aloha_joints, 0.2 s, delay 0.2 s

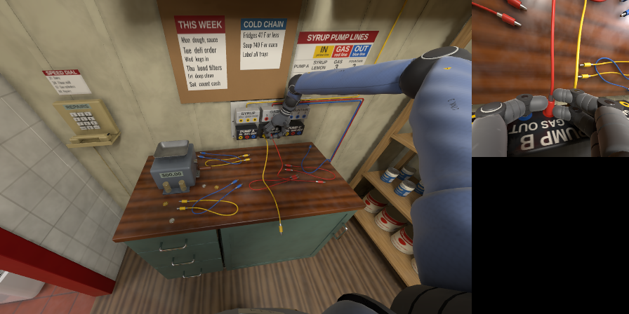R joints 108 40 -125 76 -55 27 39, 953 -354 1033, 11 26 -96, -4 96 26, 7, tips 0 -16 158, 15 13 159, -15 15 160. Torso joints 778. Base. Camera 143 -18 1602, 75 -10 -66, -13 -99 0
[1.882, 0.697, -2.181, 1.322, -0.959, 0.465, 0.686, 0.05, 0.000, -0.016, 0.158, 0.015, 0.013, 0.159, -0.015, 0.015, 0.160, 0.778, 0.000, 0.000, 0.000]

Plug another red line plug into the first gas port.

[1.881, 0.697, -2.181, 1.322, -0.960, 0.465, 0.686, 0.14, 0.000, -0.023, 0.158, 0.015, 0.021, 0.159, -0.015, 0.021, 0.160, 0.778, 0.000, 0.000, 0.000]
